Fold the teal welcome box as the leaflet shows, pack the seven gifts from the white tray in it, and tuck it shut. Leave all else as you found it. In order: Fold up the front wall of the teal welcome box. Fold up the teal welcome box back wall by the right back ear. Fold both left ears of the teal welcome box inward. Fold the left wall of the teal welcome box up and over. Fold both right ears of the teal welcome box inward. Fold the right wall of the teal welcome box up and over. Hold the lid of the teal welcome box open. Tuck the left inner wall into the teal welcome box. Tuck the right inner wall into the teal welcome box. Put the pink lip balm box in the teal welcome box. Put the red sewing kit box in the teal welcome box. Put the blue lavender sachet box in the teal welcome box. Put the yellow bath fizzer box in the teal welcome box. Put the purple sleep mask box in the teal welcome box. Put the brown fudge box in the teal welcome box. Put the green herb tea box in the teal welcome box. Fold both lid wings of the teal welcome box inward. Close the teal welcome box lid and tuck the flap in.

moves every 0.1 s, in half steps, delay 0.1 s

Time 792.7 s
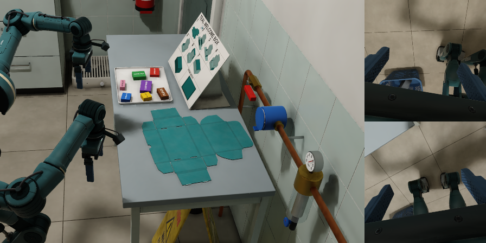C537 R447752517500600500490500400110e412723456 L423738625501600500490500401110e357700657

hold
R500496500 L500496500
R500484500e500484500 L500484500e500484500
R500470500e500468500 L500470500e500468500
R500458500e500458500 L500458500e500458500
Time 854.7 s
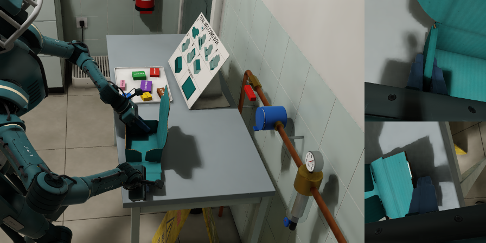C537 R488787531527581552507552415000e429711450 L487786613570571498509488401008e407740676

R508436538483502495500 L498520498514500498500
R507442544483504493500 L498520498514502498500
R509450548484506487500
R508458554482506483500e543480539 L498520500504502499500
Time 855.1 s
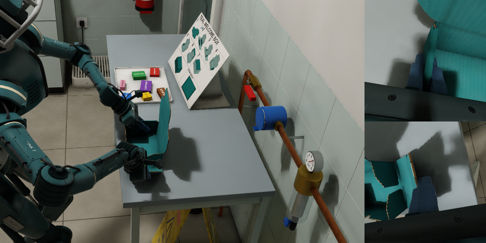C537 R489776537530585542508542410000e433707453 L487786613569572506510499401008e410740673

R507464558483506479500e546484546
R507470558483506477500
R505478557484508475500
R508482556484508471514
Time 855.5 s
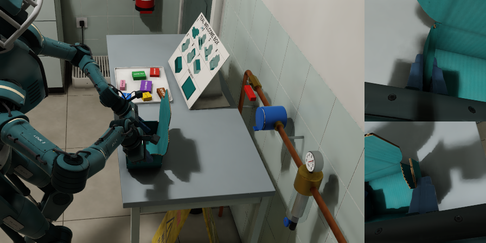C537 R490768549545584530509529405000e443705463 L487786613569572508510501401008e411741673

R509490546483506469500
R509496532483506469528
R508504526484504473500
R507512523483502481540
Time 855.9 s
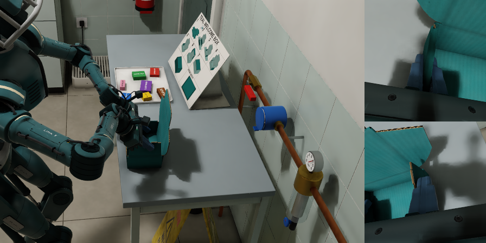C537 R491764558564575517508515401000e451706476 L487786613569572508511501401008e411741672

R505520521481500491540
R503520521482500497540
R500522516490500500540
R500526510496500499538
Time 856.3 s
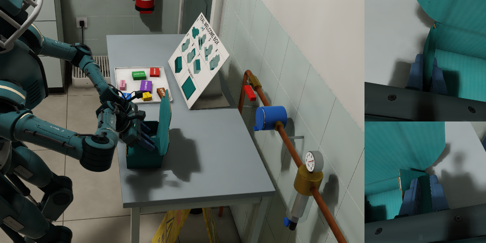C537 R491766563571570507508501400022e455708486 L487786613569572508510501401008e411741673

R501528506e502508510
R501528504
R499532504
R499538504500498502490
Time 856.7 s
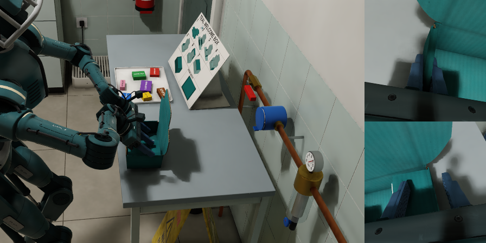C537 R491771564571570506508500400058e456711489 L487786613569572507510501401008e411740673

R502540502
R502540500500500502485
R500536498
R500534498500500502493
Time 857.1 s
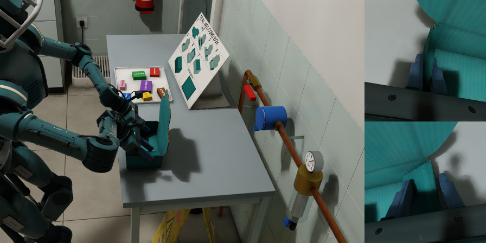C537 R491778566571570507509500400041e456715491 L487786613569572507510501400008e411740673

R503530496e499510506
R503526494498500500486
R501516492
R501508492500500502481
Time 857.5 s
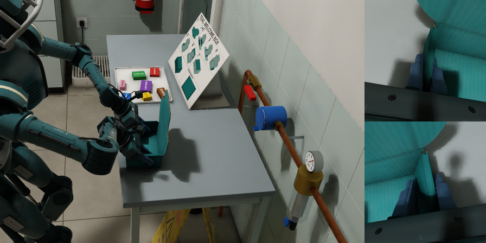C537 R491784565571570506509500400027e455718491 L487786613569572507509501400008e411740673

R501502494
R502498500500500500493
R502496502500502500495
R502494502
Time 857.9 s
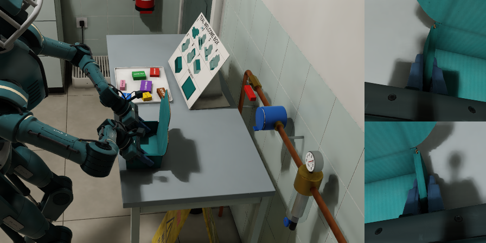C537 R491785563571571506509500400009e455718490 L487786613569572507509501400008e411740673

R502492502
R501492504
hold
R502496502
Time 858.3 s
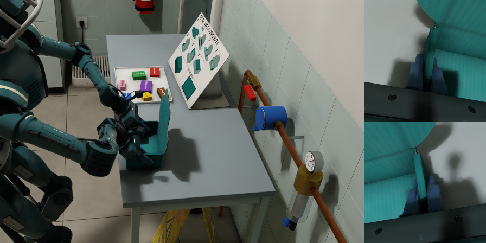C537 R491784563571571505509499400009e455717490 L487786613570572506509499400008e410740673

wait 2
R502504502502500500509
R501512504
R502518502
R502522502
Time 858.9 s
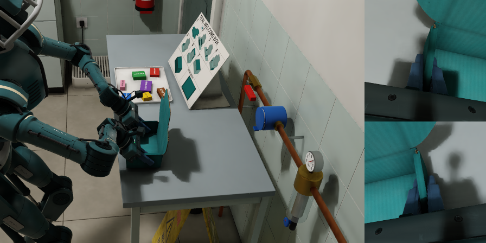C537 R491785563571571506509499400009e455718490 L487786613569572507509500400008e411740673

R500528502
R500534502
R500540502e500516514
R500544502
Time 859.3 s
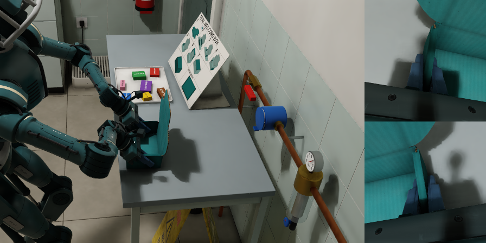C537 R492786563570571507509500400010e454719489 L487786613569572507510501400008e411740673

hold
R502538502499502496509
R502524502
R502510502
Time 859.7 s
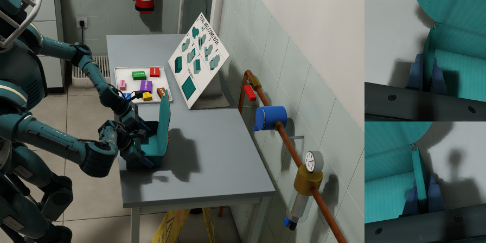C537 R491787563569572507509500400010e455718490 L487786613569572507510501400008e411740673

R502504502
R501504504
R501506504
hold
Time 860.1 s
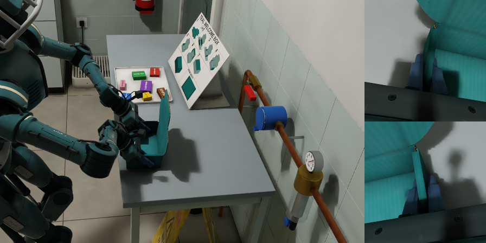C537 R491787563570572506509500400010e455719490 L487786613569572507510501400008e411740673

hold
R502500502501500496514 L502512500498502498515
R502490500500500498518 L504506501498502498518
R494472499498500502500 L504496503
R484454496499500506520e504468490 L498486502500500500506
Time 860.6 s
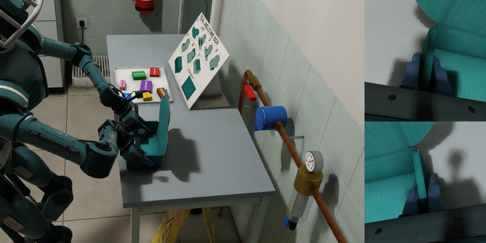C537 R492786563569572507509500400010e455718489 L488786613570572506509500400023e411740673

R473440494500500510500e502456484 L484460502501498506500e509476509
R467432489500500514516e499454478 L471438504500498512500
R464432474499500520500e493450467 L462426510499500518500
R462438458498500526505e484454449 L456428520499500522508
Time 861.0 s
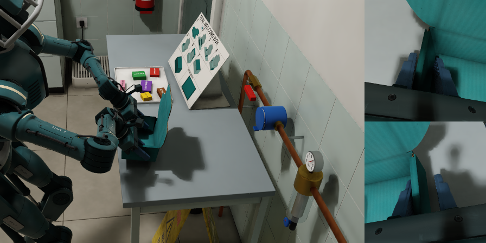C537 R486773561564576506509500400033e455710486 L485778613566575506509500400029e412736675

R461442439498500528500e473456437 L451432539500500526500
R456448428495500530504 L445440554499500530504
R453458424496500528500 L436448563497500532500
R454468420498498524500 L425456563497498530503
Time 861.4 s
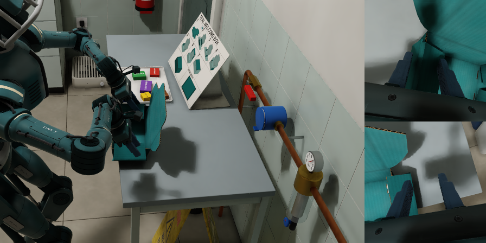C537 R478760549548588505510500400042e450700473 L474763620552586505509500400041e410726682

R452476418499498520500 L416468560498496526500
R448482415497496518505 L411476555499496522503
R448486415497496518500 L407482554499496520500
R449488413497496518503 L405484554499496520503
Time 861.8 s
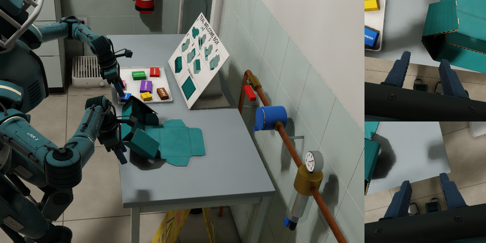C537 R467754532534594504512500401047e436697455 L457754633535594503511499401047e398718692

R447488413498496516500 L405484552499496520500
R452486420498496516500 L412486547499496518500
R469492451 L443492530500496512500
hold
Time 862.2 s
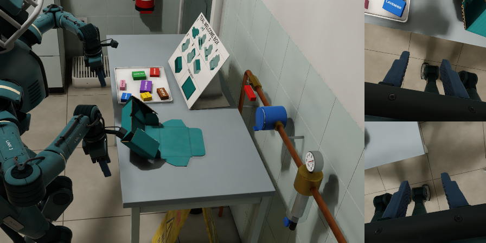C537 R456751514523597504515500401050e416698441 L437751644523597503514500401050e380710700

L498502502499500504500
R502502498
hold
hold
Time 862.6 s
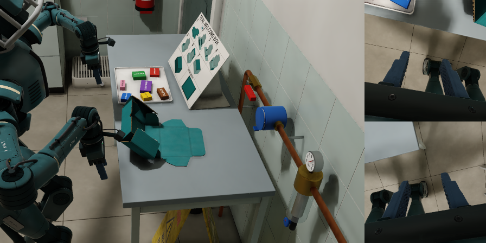C537 R455751512521598503515500401050e414698440 L435750645520598503515500401050e377709701

hold
R500500500 L498500502
R498498498
L498500502
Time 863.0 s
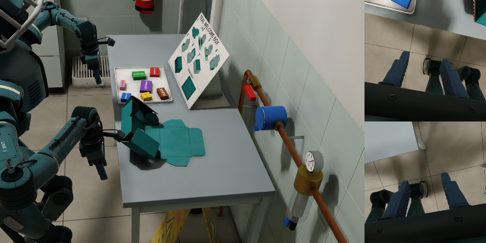C537 R455751512521598503515500401050e414698440 L435750645520598503515500401050e377709701

hold
hold
hold
R525504532515480496505 L532496462502502490505e555514486
R549506564528460492500 L564494425501504480504
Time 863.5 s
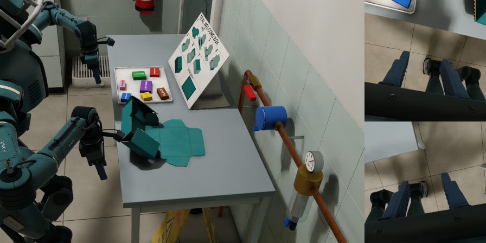C537 R455750511521598503515500401050e413698440 L434750645520598503515500401050e377709701

R559510574534452491500 L579492407502506476500
R557506576534452489503 L577492409502506476500
R555504573534452487500e526504516 L575490408502506476500
R556506571536452489500 L577490411502506476505
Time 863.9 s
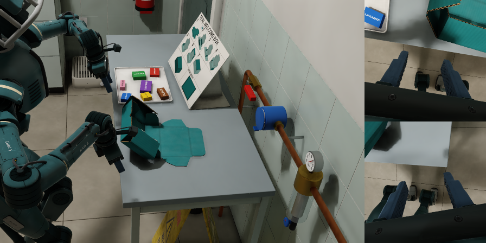C537 R466752526521592532546519414058e418699442 L450749627535593504511500401054e401716691

R562506568536452489500 L577490411502506476500
R565506563534452489504 L576494413502506476500e573506430
R572508560534452487500 L574508426501506480500
R579510555534454487500 L571526446500504486500
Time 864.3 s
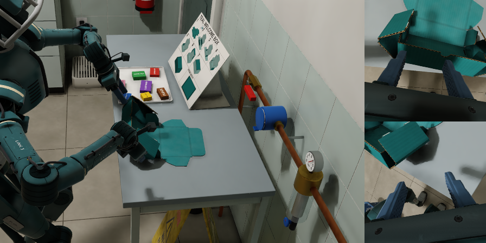C537 R479753541510579560575534443062e427702448 L466747608551586504507500400059e420720676

R583512549534456489500 L561544473499502492500
R582510545532456491503 L548556493
R571510539528460490500 L526556502
R562508534526466492500 L508548503
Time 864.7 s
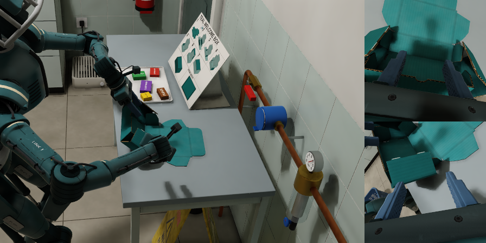C537 R496755552491562578591537481065e442713463 L479755600557582503505500400059e424724668

R551506526521472493500e545522590 L495542503
R530504515513486496500 L477538503
L462534500
L454530497e484514510
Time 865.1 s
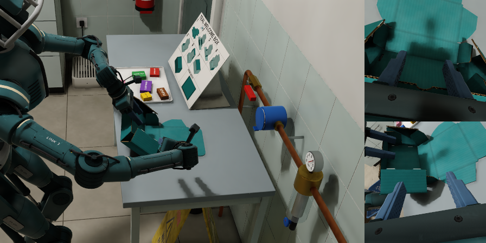C537 R507757557477549584594535505065e451719480 L479765601557582503505500400059e422729669

R500500498498500498500 L456532497e487512506
L458536500
L462538498
R500500500 L468540497499500504500
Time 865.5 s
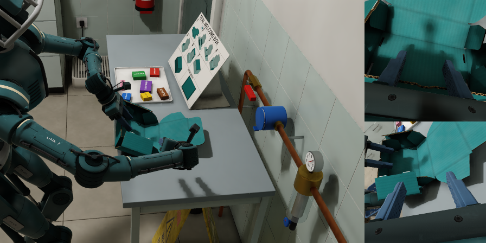C537 R507757557478550584594534505065e451718480 L469772600557582503505500400059e418732671

L476544498499500508500
L486546500500500512500
L496544501500500514500
L506540501500500516500
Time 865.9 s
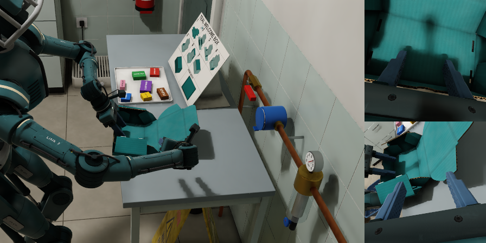C537 R507757557478550584594533505065e451718480 L464782600552585503505500400059e415737671

L508536499500500516500
L508532499500500514500
L506526501498500510500e505498495
L504514501
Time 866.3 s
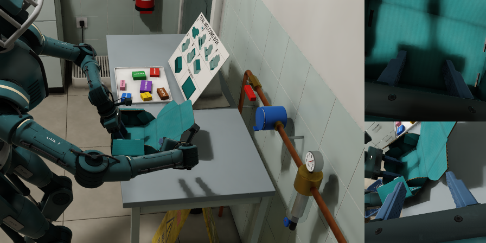C537 R507757557478550584594534505065e451718480 L465790600542590503505501400059e416739669

hold
L502512500500500502500
hold
hold
